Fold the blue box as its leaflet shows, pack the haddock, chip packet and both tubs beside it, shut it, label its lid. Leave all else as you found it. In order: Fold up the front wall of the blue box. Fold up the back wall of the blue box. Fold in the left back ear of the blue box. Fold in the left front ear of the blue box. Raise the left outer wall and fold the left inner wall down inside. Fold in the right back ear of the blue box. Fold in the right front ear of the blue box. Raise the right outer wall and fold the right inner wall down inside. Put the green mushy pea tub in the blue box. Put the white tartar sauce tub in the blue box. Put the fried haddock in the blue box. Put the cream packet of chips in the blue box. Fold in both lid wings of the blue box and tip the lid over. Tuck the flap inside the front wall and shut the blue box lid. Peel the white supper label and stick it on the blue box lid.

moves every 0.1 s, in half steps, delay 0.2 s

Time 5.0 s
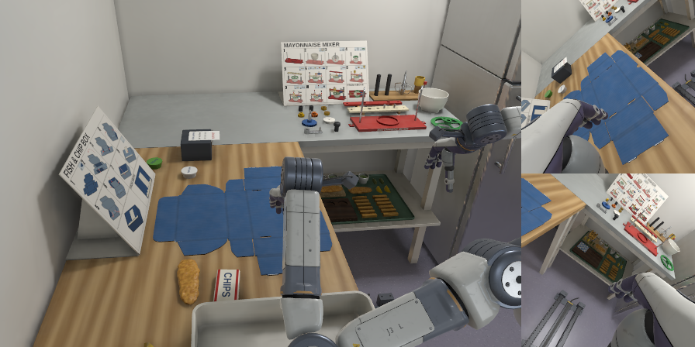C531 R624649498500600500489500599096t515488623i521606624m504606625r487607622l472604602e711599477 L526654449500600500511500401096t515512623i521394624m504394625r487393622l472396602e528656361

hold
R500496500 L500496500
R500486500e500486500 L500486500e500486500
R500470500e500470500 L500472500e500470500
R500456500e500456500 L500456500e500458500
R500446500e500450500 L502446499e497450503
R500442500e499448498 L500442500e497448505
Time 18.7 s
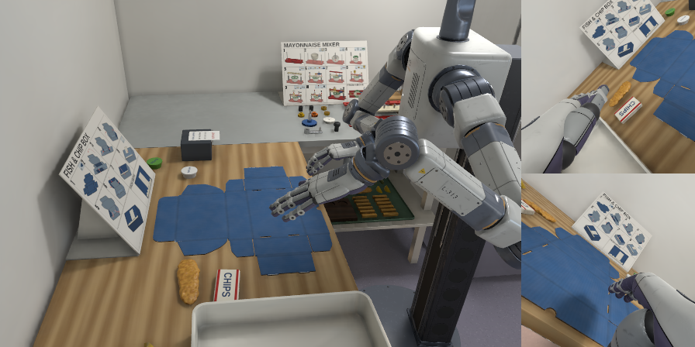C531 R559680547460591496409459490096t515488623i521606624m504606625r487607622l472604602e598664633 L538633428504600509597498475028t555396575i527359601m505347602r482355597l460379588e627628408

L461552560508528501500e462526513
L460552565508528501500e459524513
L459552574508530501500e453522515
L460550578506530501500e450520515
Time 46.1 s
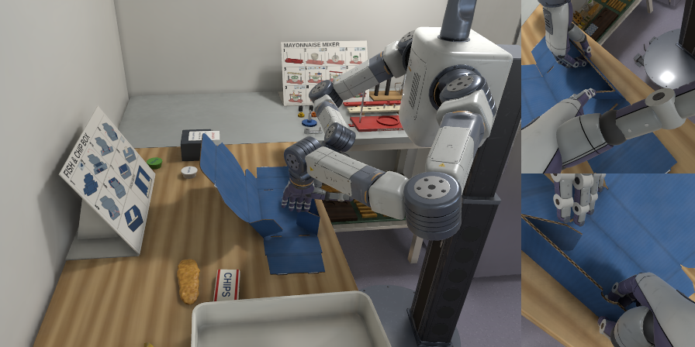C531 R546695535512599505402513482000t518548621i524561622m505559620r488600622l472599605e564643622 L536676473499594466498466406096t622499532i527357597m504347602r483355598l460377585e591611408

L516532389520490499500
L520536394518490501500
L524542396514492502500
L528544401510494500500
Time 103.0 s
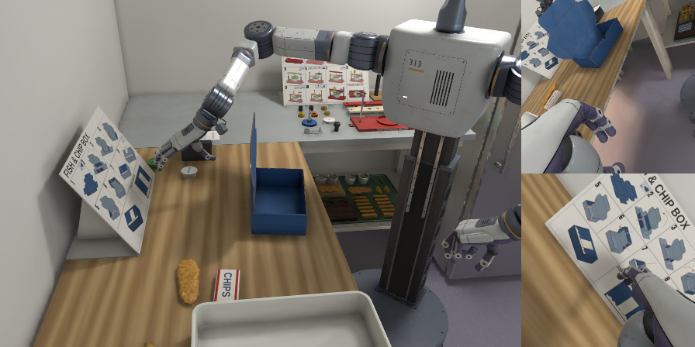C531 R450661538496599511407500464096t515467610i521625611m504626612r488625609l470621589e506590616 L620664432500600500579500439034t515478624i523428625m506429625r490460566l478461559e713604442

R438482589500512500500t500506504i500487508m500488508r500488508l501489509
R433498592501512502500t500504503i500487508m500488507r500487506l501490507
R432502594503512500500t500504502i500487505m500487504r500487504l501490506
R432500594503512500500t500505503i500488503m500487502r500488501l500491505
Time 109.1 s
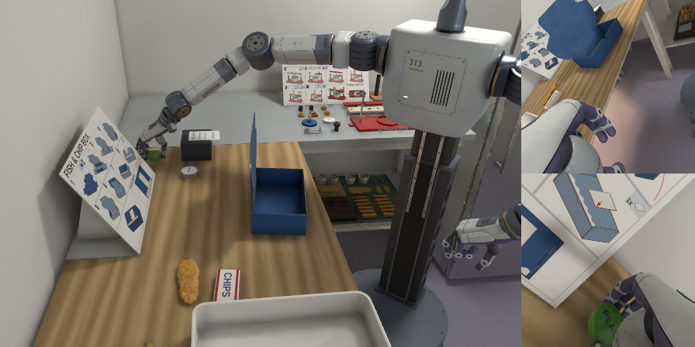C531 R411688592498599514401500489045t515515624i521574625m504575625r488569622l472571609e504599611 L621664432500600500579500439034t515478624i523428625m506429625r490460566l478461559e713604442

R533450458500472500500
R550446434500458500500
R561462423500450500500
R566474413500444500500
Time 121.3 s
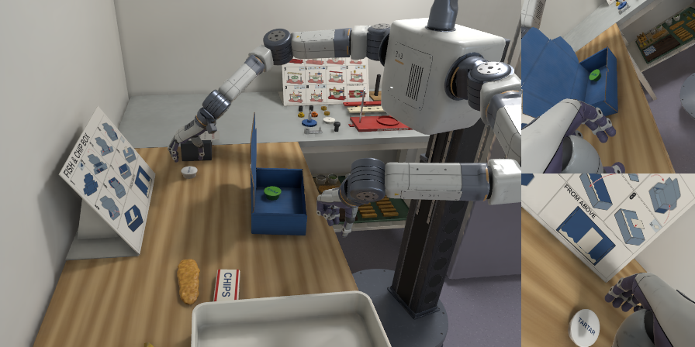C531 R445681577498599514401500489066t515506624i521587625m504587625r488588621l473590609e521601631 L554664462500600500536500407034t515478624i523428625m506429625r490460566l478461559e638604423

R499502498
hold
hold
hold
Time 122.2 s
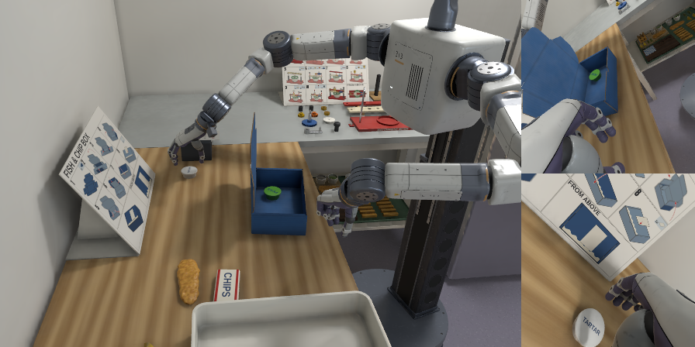C531 R445687577499599514401500489078t515501624i521594625m504593625r488594621l473593608e521605629 L554664462500600500536500407034t515478624i523428625m506429625r490460566l478461559e638604423

R500534500l499503499
R500522500
R500508500
hold
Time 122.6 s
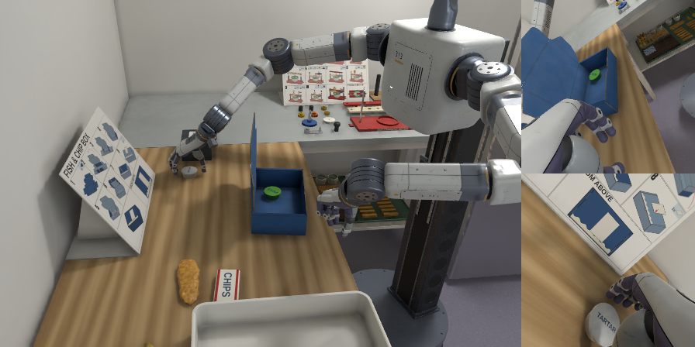C531 R445695577499599514401500489082t515498624i521595625m504595625r488596621l473595607e521609627 L554664462500600500536500407034t515478624i523428625m506429625r490460566l478461559e638604423

hold
R500500500
Rt500505500i500495500m500494500r500494500l500496502
hold
Rt500505500i500495500r500494500l500496502
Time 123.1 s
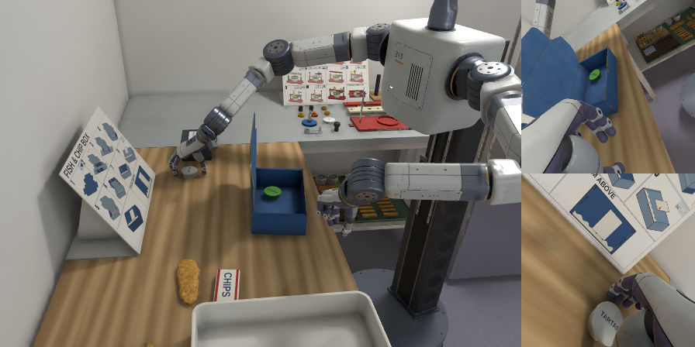C531 R445695577498599514401500489080t515499624i521594625m504594625r488595621l472595607e521609627 L554664462500600500536500407034t515478624i523428625m506429625r490460566l478461559e638604423

Rt500505500i500495500m500495500r500495500l500497501
Rt500505500i500495500m500495500r500495500l500496501
Rt500505500i500495500m500495500r500495500l500495500
Rt500505500i500495500m500495500r500495500l500498500
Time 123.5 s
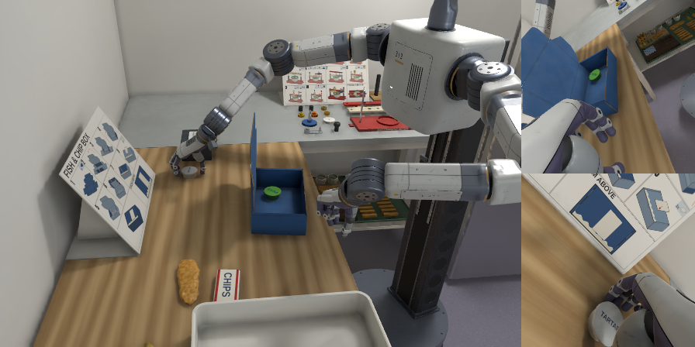C531 R445695577498599514401500489066t515506624i521587625m504586625r488587621l473588610e521609627 L554664462500600500536500407034t515478624i523428625m506429625r490460566l478461559e638604423

Rt500505500i500495500m500495500r500495500l499501499
Rt500505500i500495500m500495500r500495500l499503498
Rt500504500i500495500m500495500r500495500l499503498
Rt500504500i500495500m500495500r500495500l499503498
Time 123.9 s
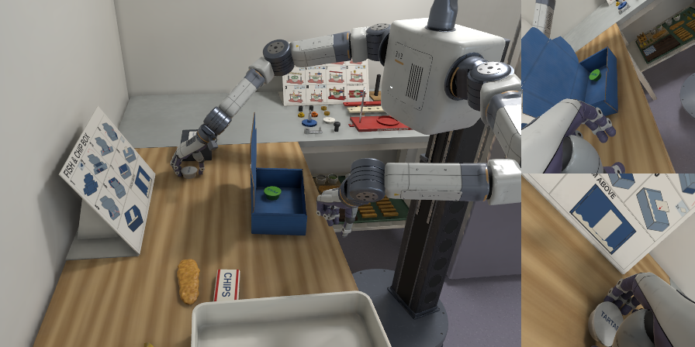C531 R445695577498599514401500489054t515512624i521581625m504580625r488581621l473583611e521609627 L554664462500600500536500407034t515478624i523428625m506429625r490460566l478461559e638604423

Rt500504500i500495500m500495500r500495500l499508498
Rt500499500i500495500m500501500r500495500
Rt500503500i500499500m499500500r500496500
Rt500508500i500498500m500499500
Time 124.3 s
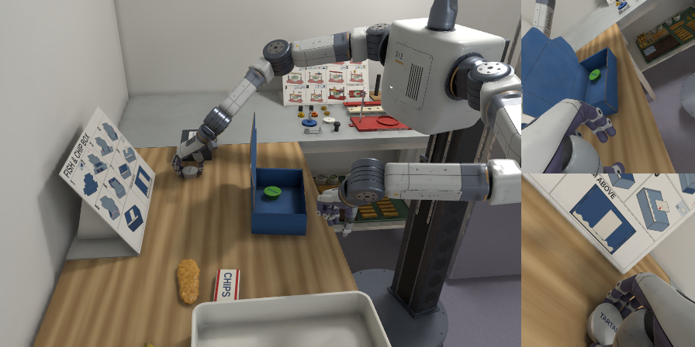C531 R445695577498599514401500489048t515513624i521576625m504577625r488574621l472588610e521609627 L554664462500600500536500407034t515478624i523428625m506429625r490460566l478461559e638604423

Rt501513498i500497499m500497499
Ri500495499
R500492500t501511498i500492499m500495499r500498500
R500480500m500494499
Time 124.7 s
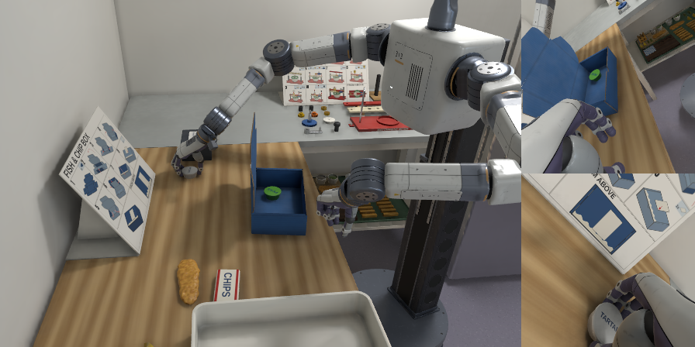C531 R445695577498599514401500489046t515517624i521577625m504578625r488572621l472590609e521609627 L554664462500600500536500407034t515478624i523428625m506429625r490460566l478461559e638604423

R500464500e499474511
R500456500t500510499e497470513
R500466500
hold
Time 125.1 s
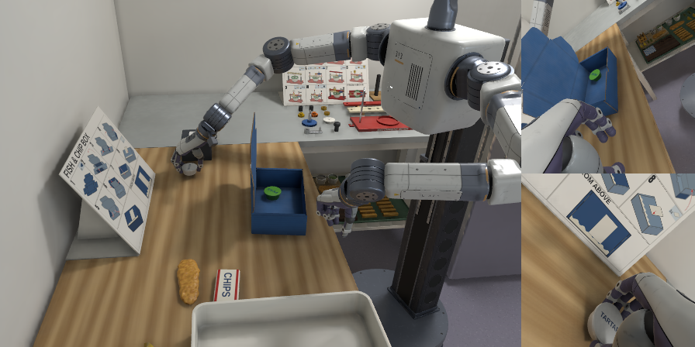C531 R445690577498599514401500489045t515516624i521576625m504576625r488570621l472590609e521605629 L554664462500600500536500407034t515478624i523428625m506429625r490460566l478461559e638603423

hold
hold
R506456501500498500500
R517416505500494500500
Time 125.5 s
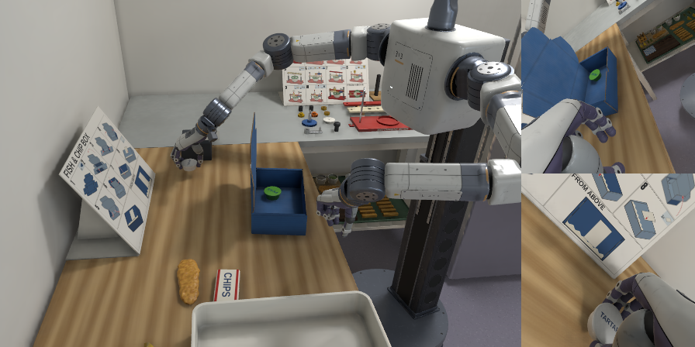C531 R445688577499599514401500489045t515516624i521575625m504576625r488570621l472590609e521604629 L554664462500600500536500407034t515478624i523428625m506429625r490460566l478461559e638604423

R550410514498480501500
R590448522499466498500e533458602
R613480529499456498500e543470607
R620494531499452498500e551478605
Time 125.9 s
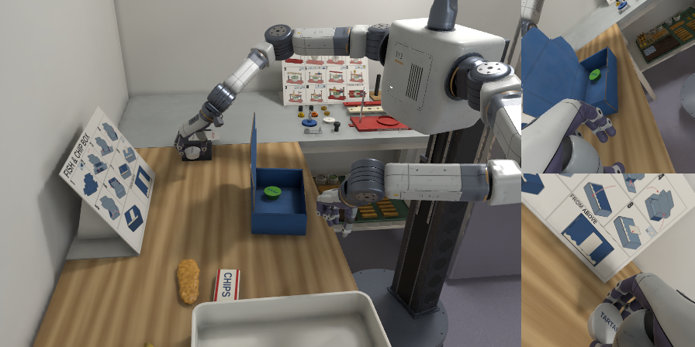C531 R454674579496599514403500477045t515516624i521575625m504576625r488570621l472590609e524597642 L554664462500600500536500407034t515478624i523428625m506429625r490460566l478461559e638604423

R622502530500452500500
R623502529502452499500
R623502529502452499500
R619502530500452497500
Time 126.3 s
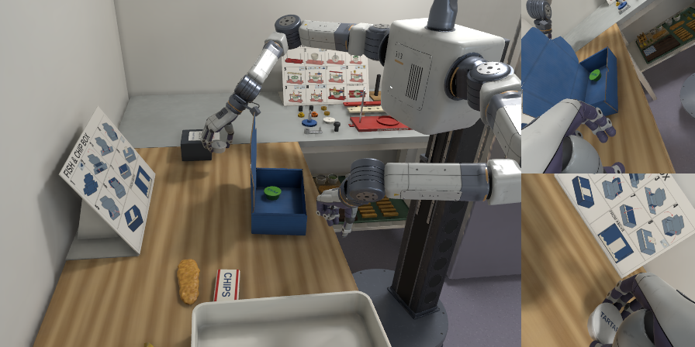C531 R477673585492599512414499448045t515516624i521575625m504576625r488570621l472590609e535594661 L554664462500600500536500407034t515478624i523428625m506429625r490460566l478461559e638604423

R622504530499452498500
R622502530499452498500
R622502527499452498500
R622502520500452497500
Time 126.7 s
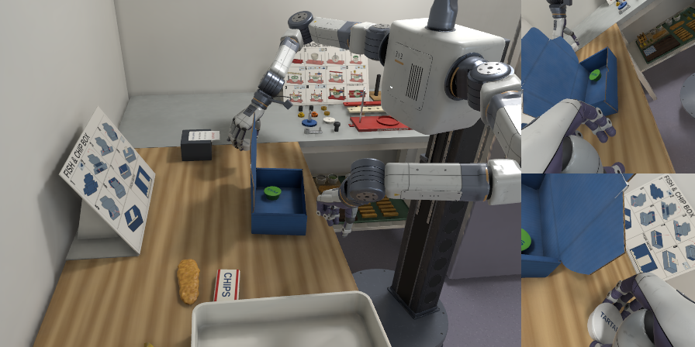C531 R500673590489599509435499424045t515516624i521575625m504576625r488570621l472590609e549594676 L554664462500600500536500407034t515478624i523428625m506429625r490460566l478461559e638604423

R616502494500452497500
R602502461502456499500e500496503
R574502423500464500500
R545502397500474500500
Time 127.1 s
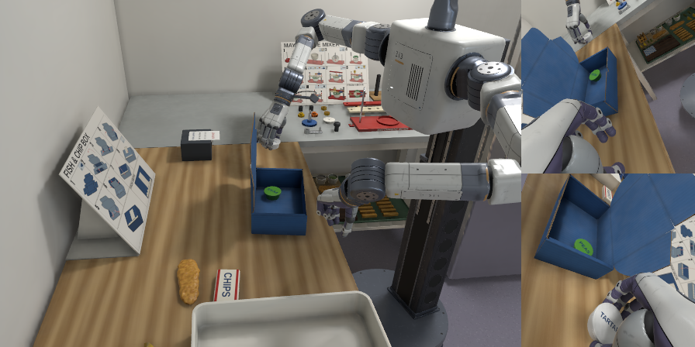C531 R522674590487599505462500408045t515516624i521575625m504576625r488570621l472590609e558594682 L554664462500600500536500407034t515478624i523428625m506429625r490460566l478461559e638604423

R524504380499480498500
R516502377499484498500
R512500378500488500500e406514386
R511502380500488500500e416510380
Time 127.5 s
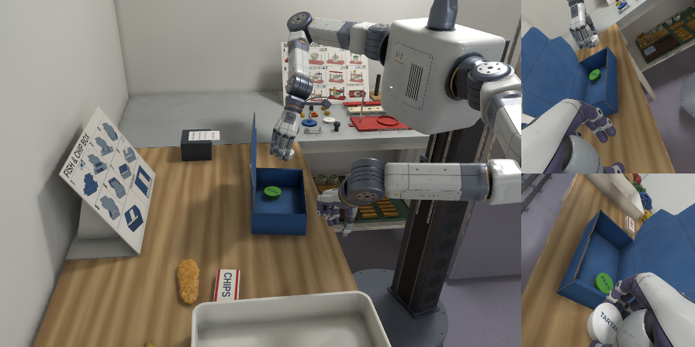C531 R529674568486599503476500403045t515516624i521575625m504576625r488570621l472590609e540595667 L554664462500600500536500407034t515478624i523428625m506429625r490460566l478461559e638604423

R512516390500488500500
R510534407500490500500
R506560444500494500500
R502574478
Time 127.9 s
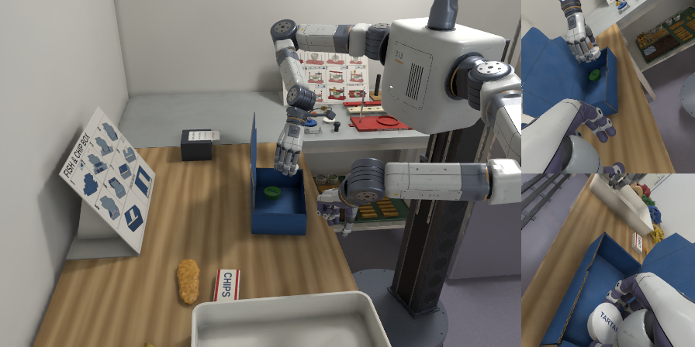C531 R531677547486599503484501401045t515516624i521575625m504576625r488570621l472590609e526599646 L554664462500600500536500407034t515478624i523428625m506429625r490460566l478461559e638604423

R500574500
R500560503
R494542502
R490528500e501512494
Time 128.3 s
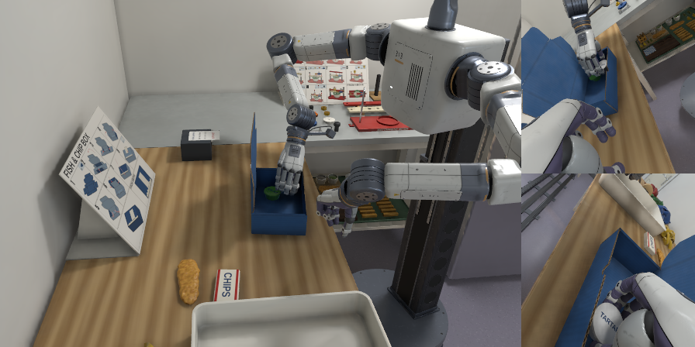C531 R531690544486599503485500401045t515516624i521575625m504576625r488570621l472590609e525609641 L554664462500600500536500407034t515478624i523428625m506429625r490460566l478461559e638604423

R482516499e497498497
R477504500e496490498
R481500502e497490500
hold
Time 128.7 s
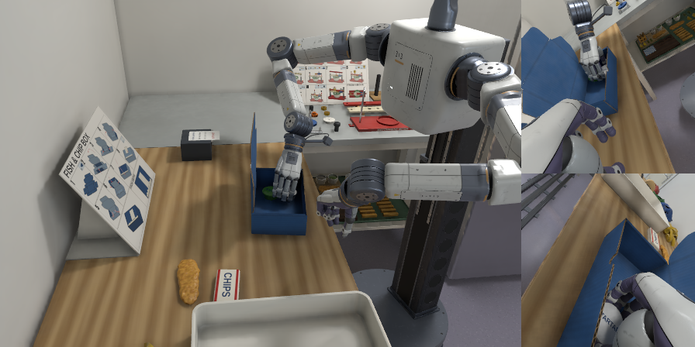C531 R528694544486599502485500401045t515516624i521575625m504576625r488570621l472590609e525609640 L554664462500600500536500407034t515478624i523428625m506429625r490460566l478461559e638604423

hold
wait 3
Rt499511499m501496500
R503498500
hold
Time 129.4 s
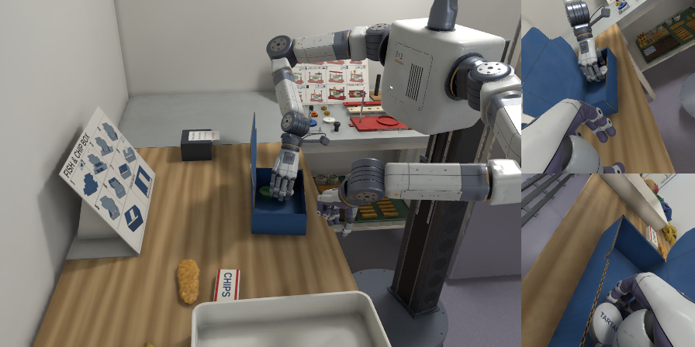C531 R527694544486599502485500401045t515516624i521575625m504576625r488570621l472590609e525609640 L554664462500600500536500407034t515478624i523428625m506429625r490460566l478461559e638604423

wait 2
Rt500508499i500495499m500497499
Rt500503500i500498500m500499500
Rt500499500i500501500m500501500r500501500l500501500
Rt500497500i500503500m500503500r500504500l500503499
Rt500495500i500505500m500505500r500506500l500505498
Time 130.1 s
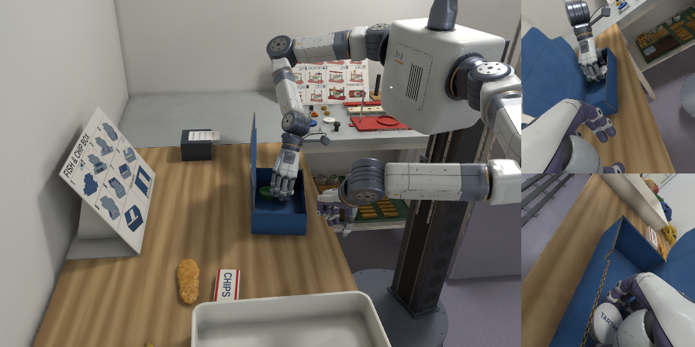C531 R527694544486599502485500401046t514515624i521576626m505577626r488570621l472591609e525609640 L554664462500600500536500407034t515478624i523428625m506429625r490460566l478461559e638604423

Rt500490500i500512500m500511500r500514500l500507497
Rt501493500i500509500m500508500r500514500l500503499
Rl500499500
Rt501500500l500496502
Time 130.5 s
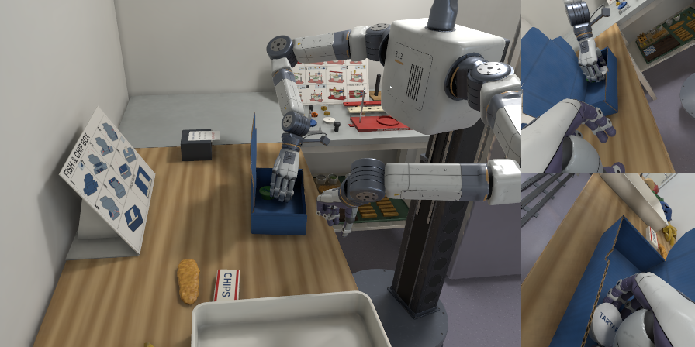C531 R527694544486599502485500401063t514508624i521585626m504585626r488581622l472595607e525609640 L554664462500600500536500407034t515478624i523428625m506429625r490460566l478461559e638604423

R500498500l500495502
R500490500
R500466500
R498442501 L501500502
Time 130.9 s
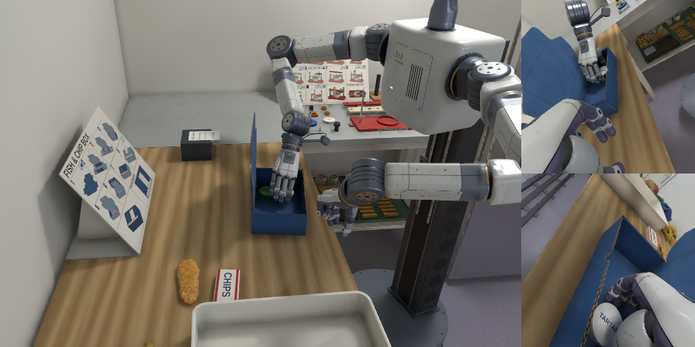C531 R527694544486599502485500401066t515506624i521588626m504587626r488588621l472591609e525608640 L554664462500600500536500407034t515478624i523428625m506429625r490460566l478461559e638604423

R498416504 L507502505500496500500
R498406514 L516504510500490500500
R499422547e518438555 L521506514500488500500
R498456584e539454584 L521506514500488500500
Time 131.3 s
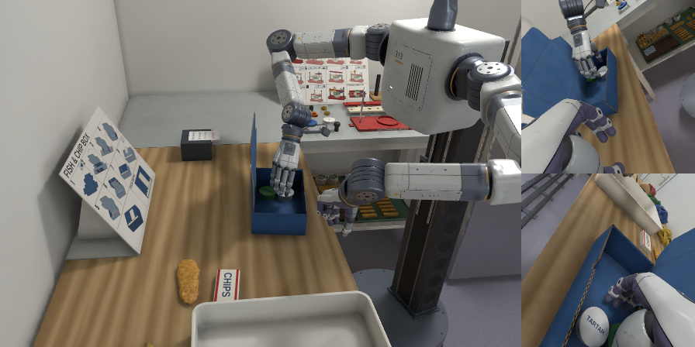C531 R527682544486599502485500401066t515506624i521588626m504587626r488588621l472590609e525599644 L555664463500600500537500407034t515478624i523428625m506429625r490460566l478461559e640604422

R495484609499502498500e558468604 L520504515500488500500
R494496613 L518504516500488500500
R492500614500502497500 L518506513500488500500
R491498610500502497500e590496599 L520508512500488500500
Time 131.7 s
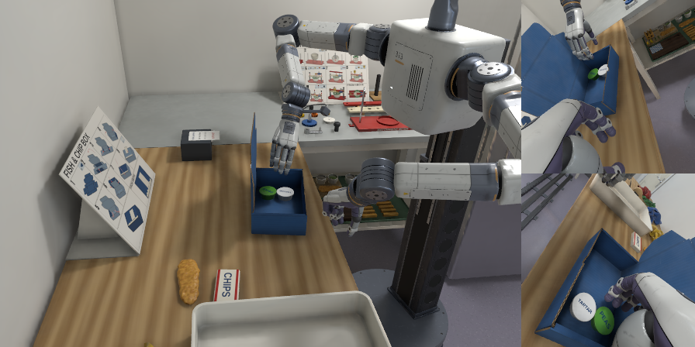C531 R526673560486599502484499401066t515506624i521588626m504588626r488588621l472590609e535592662 L559665465500600500545500411034t515478624i523428625m506429625r490460566l478461559e644603422

R481494610501506494500e598502593 L519508511500488500500
R470488606500510490500e597506579 L518506513500488500500
R449476595497518484500 L518506513500488500500
R435470578496524480500 L518506513500488500500
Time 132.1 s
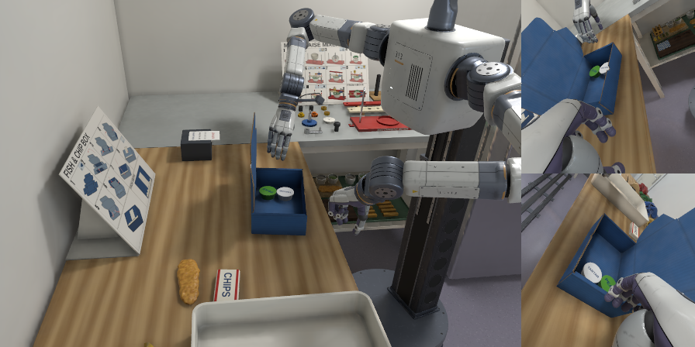C531 R524672582489599502481499402066t515506624i521588626m504588626r488588621l472590609e554592680 L562667468500600500552500415034t515478624i523428625m506429625r490460566l478461559e649602422

R450474543496518485500 L512504508
R477488516
hold
hold
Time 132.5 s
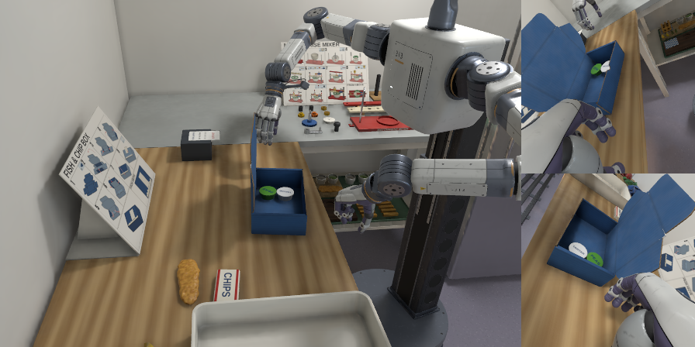C531 R515668595500600499469499405066t515506624i521588626m504588626r488588621l472590609e561592684 L565668470500600500557500418034t515478624i523428625m506429625r490460566l478461559e652601422

hold
hold
hold
Lt500503501i500495501m500503498
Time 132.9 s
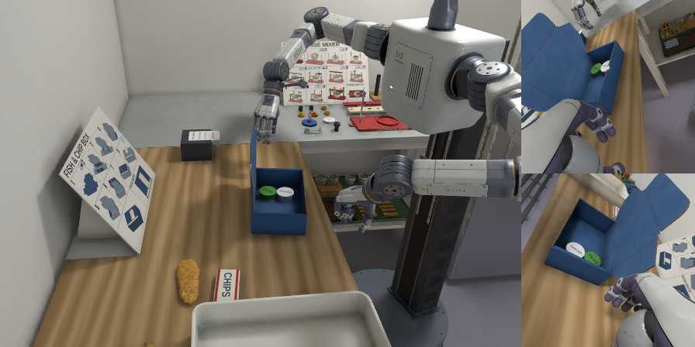C531 R515668595500600500469500405066t515506624i521588626m504588626r488588621l472590609e561592684 L566668470500600500557500418034t515478624i523428625m506429625r490460566l478461559e652601422

Lt500514502i498484502m499517486
Lt500525501i496475500m499524470
Lt500528498i493476498m500522456
Lt500521497i494482496m501511468
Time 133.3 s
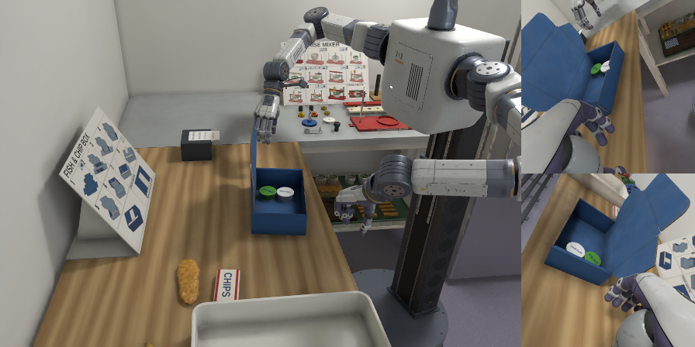C531 R515668595500600500469500405066t515506624i521588626m504588626r488588621l472590609e560592684 L565668470500600500557500418047t515491626i521413627m505446610r490460566l478461559e652601422

hold
Lm500501494
Lm500499496
hold
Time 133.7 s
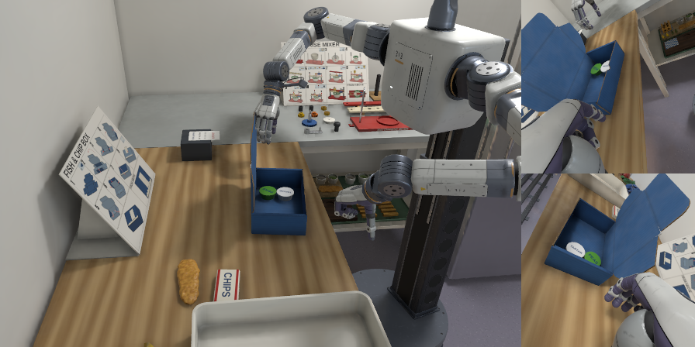C531 R515668595500600500469500405066t515506624i521588626m504588626r488588621l472590609e560592684 L565668470500600500557500418071t515512623i515395624m506457578r490460566l478461559e652601422

B501503495
B503510483
B505519468
B507527454
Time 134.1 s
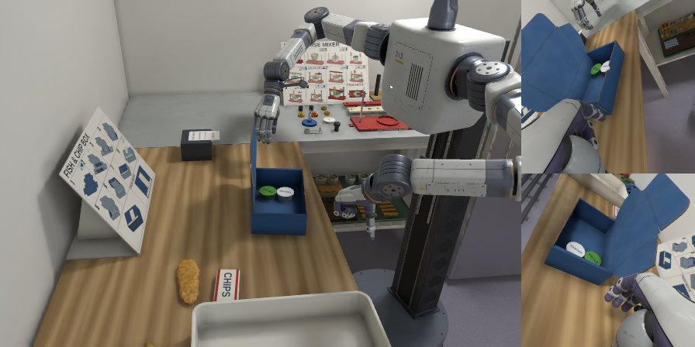C531 R515668596500600500468499405066t515506624i521588626m504588626r488588621l472590609e563592684 L564667470500600500556500417072t515512623i515395623m506456575r490460566l478461559e649601420

B508534442
B508540433
B507545427
B505548422
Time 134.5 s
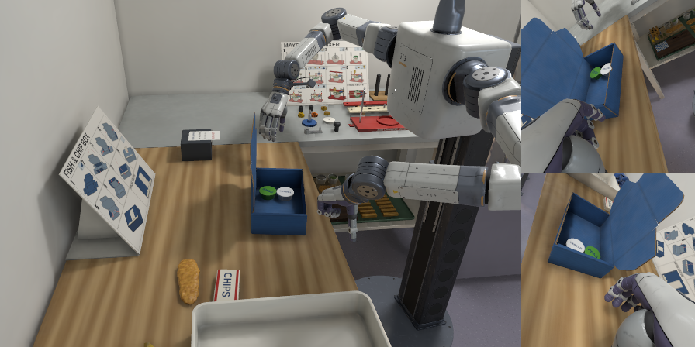C531 R523668601499600500453500412066t515506624i521588626m504588626r488588621l472590609e584592681 L552668469500600500542500409072t515512623i515395623m506456575r490460566l478461559e628601407

B502548422
B499546425
B497542430
B496537438
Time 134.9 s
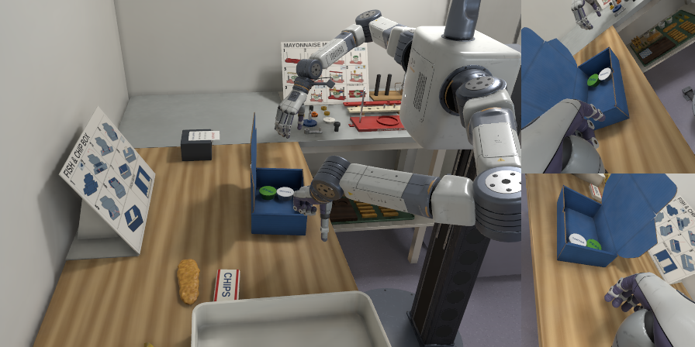C531 R540668606499600500435500424066t515506624i521588626m504588626r488588621l472590609e617592671 L539668471500600500521500402072t515512623i515395623m506456575r490460566l478461559e600601394

B495529450
B495521464
B497512478
hold
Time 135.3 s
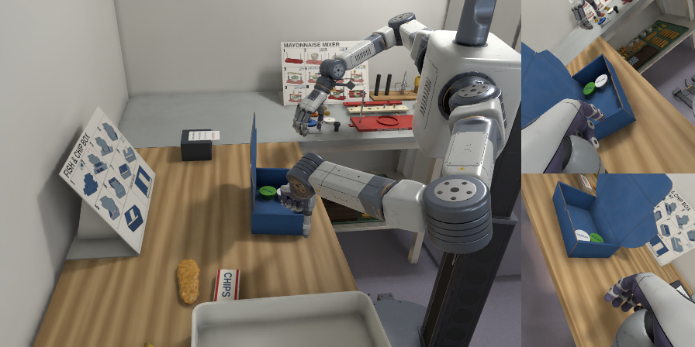C531 R554668608499600500424500435066t515506624i521588626m504588626r488588621l472590609e640592661 L532668475500600500506500400072t515512623i515395623m506456575r490460566l478461559e581601390

hold
hold
hold
hold
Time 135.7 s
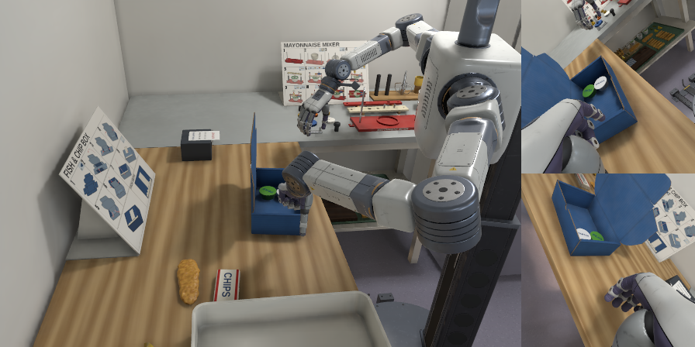C531 R556668609499600500423500436066t515506624i521588626m504588626r488588621l472590609e642592660 L532668476500600500504500400072t515512623i515395623m506456575r490460566l478461559e579601390

hold
L468512480500476500500t500489502i499517500
L433524462500452500500i499519496
L413532449500438500500t500487500i500517492
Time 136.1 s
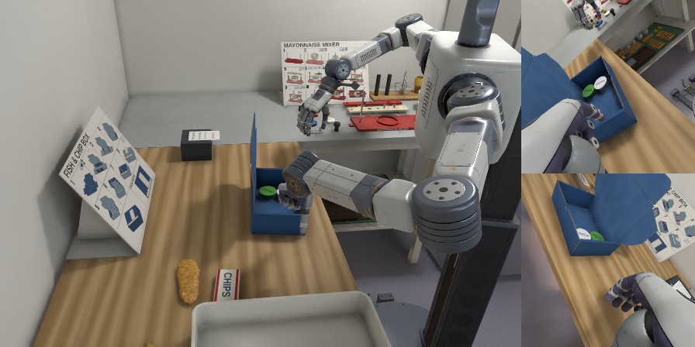C531 R556668609499600500423500436066t515506624i521588626m504588626r488588621l472590609e642592660 L530668475500600500509500400067t515510624i515399624m506456575r490460566l478461559e579601389

L412532448500438500500t500490496
L414530451500438500500t500491492
L414526457500436503500t501493497i500503499m500500499r500500499
L411524463500436503500t500489503i501511498m500500497r500500497l501500498
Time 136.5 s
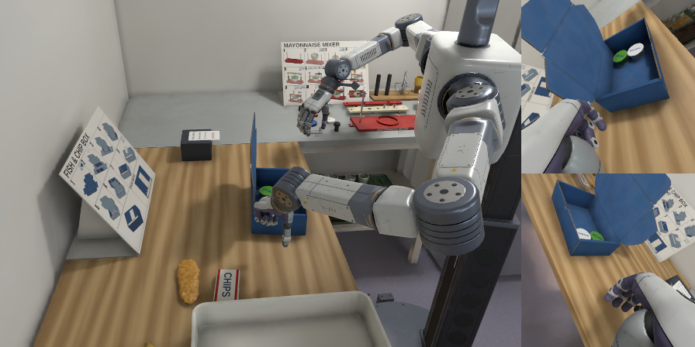C531 R556668609499600500423500436066t515506624i521588626m504588626r488588621l472590609e642592660 L513674465501600500548500412042t515494621i515416616m506456575r490460566l478461559e580602389

L410522468498436501500t500501501i500499500m500501500r500500499l501500500
L409520470500436500500t500500496i500498500m500500501r500500501
L409518473498436501500t499504494i499493501l500500501e461518529
L407518474500436503500t500502496e454518535
